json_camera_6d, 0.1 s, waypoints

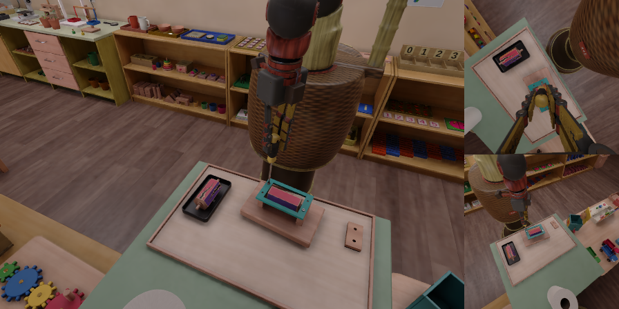R 98 -28 610, -1 75 66, 82 -38 43, 24. Camera 1312, 0 -76 -65
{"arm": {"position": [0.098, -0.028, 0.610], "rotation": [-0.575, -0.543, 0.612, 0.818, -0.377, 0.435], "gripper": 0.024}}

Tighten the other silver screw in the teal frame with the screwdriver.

{"arm": {"position": [0.100, -0.027, 0.612], "rotation": [-0.133, -0.651, 0.747, 0.991, -0.087, 0.101], "gripper": 0.015}}
